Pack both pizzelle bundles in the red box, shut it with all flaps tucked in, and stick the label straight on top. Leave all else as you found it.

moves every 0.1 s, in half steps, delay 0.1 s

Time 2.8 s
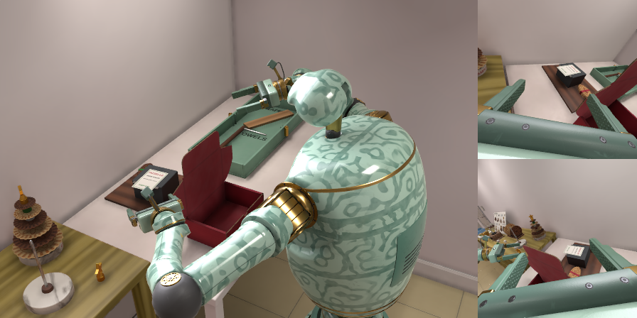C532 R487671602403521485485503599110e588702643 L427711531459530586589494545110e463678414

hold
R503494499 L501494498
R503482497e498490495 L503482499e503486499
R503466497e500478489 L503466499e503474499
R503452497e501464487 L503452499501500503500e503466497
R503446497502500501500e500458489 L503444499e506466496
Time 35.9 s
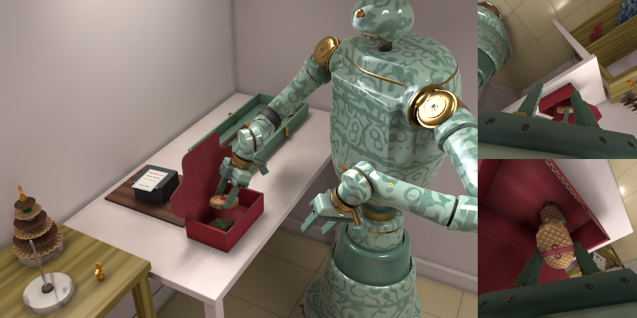C532 R475737563456586476546500411054e515708644 L536711498456586527411464472050e628673459

hold
hold
hold
R500496500
hold
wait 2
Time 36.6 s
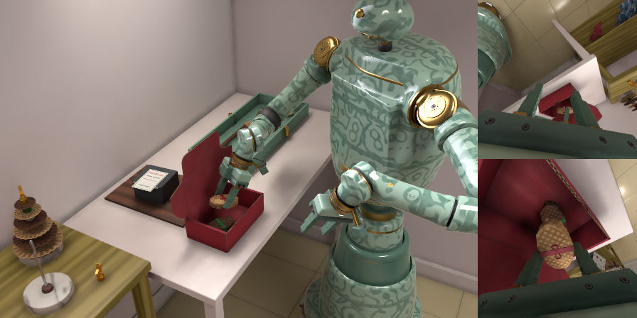C532 R475736563456586476547500412054e515708644 L536711498456586526411463473050e628673459

R495518496510502487500
R490538494520502476500
R488546493522500472500
R490546494520500476500
R491544496512500485500
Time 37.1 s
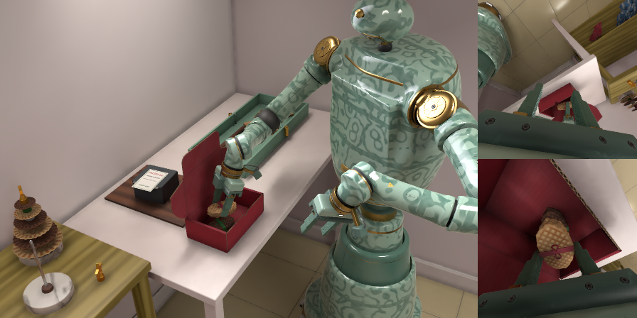C532 R472747561474596492547505412054e513706633 L536711498456586526411463473050e628673459

R491542495
R493536497
R496526499500500500516
R500514500
hold
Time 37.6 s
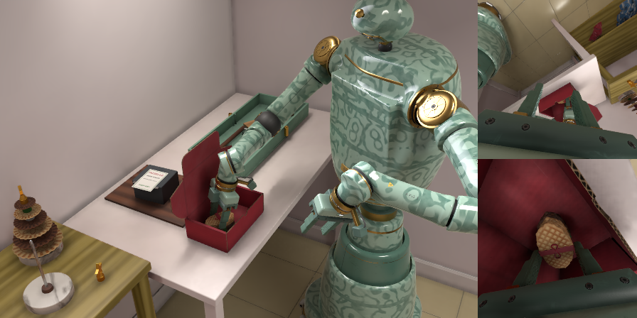C532 R470754560475596493547505412070e513706630 L536711498456586526411463473050e628673459

hold
hold
hold
R504460501
R509426504499500502500
R515424506495500509500
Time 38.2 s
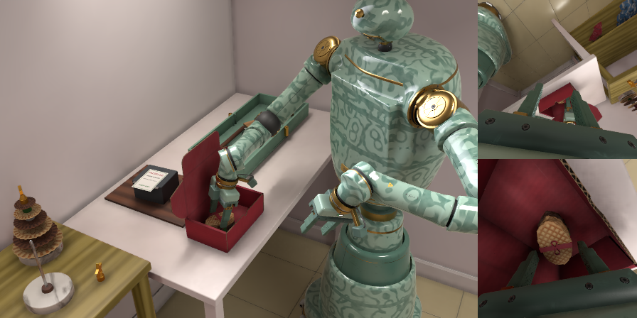C532 R471746561474596492547505412070e513705631 L536711498456586526411463473050e628673459

R522442509490500515500
R526458510486500520500
R527468508484500524500
R531472510484500526500
R534474511484498526500
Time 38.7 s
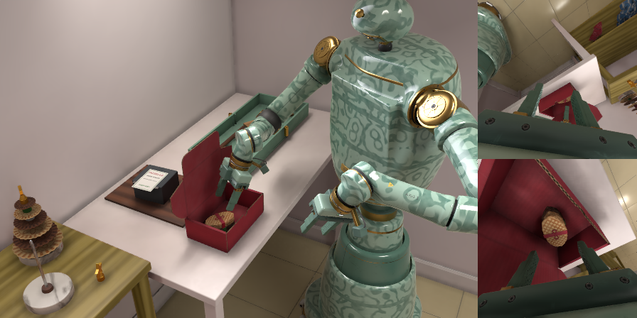C532 R478735563456588480546502411070e516709641 L536711498456586526411463473050e628673459

R538476513484498526500e517514550
R536478512484500526500
R522486509490500515500
hold
hold
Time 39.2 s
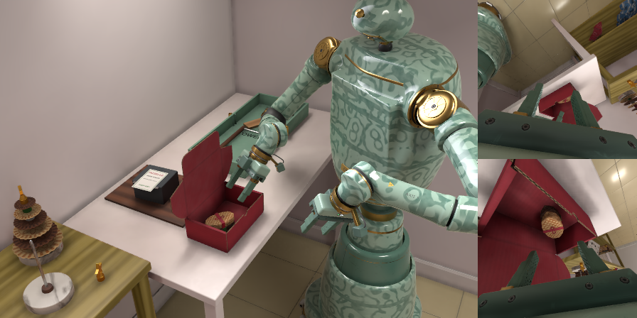C532 R485730565443577470546500411070e519712650 L536711498456586526411463473050e628673459

R500500500500500500500
hold
hold
B500503495
B501510486
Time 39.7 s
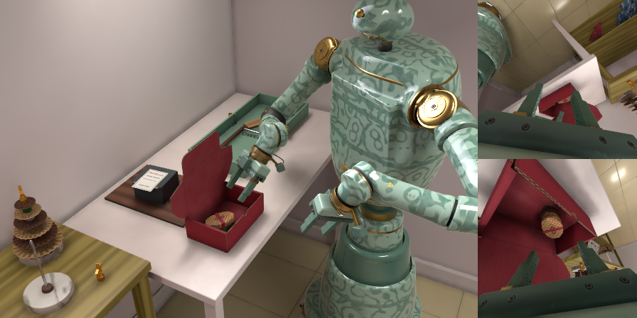C532 R485731566443577470546500411070e520712650 L536711498457586526411463473050e628673459

B502517476
B503524466
B504530457
B506536448
B507541441
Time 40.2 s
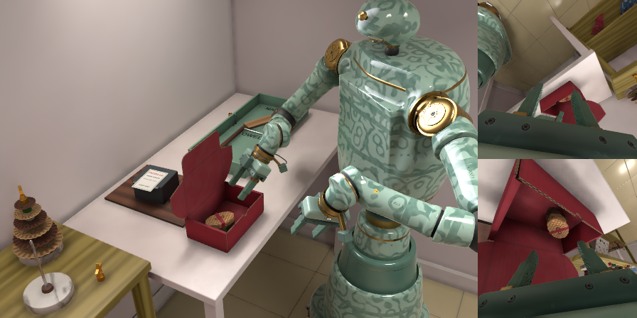C532 R486731569439577478534500406070e532712648 L527711495460586532408463485050e613673444

B507546434
B508550429
B509553425
B509555422
R498500499 B510556419
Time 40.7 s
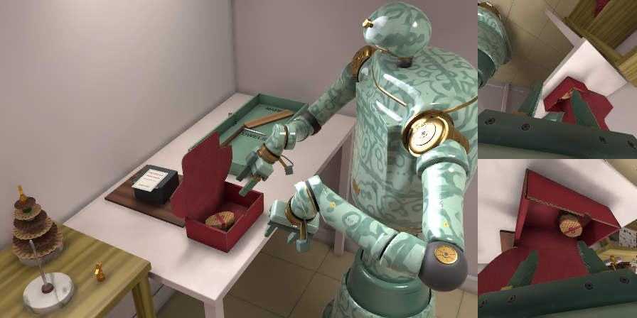C532 R490731575436577495507500400070e555712639 L510711493470586541408463510050e579673421

B510557418
B510557418
B510555420
B509553424
B508550428
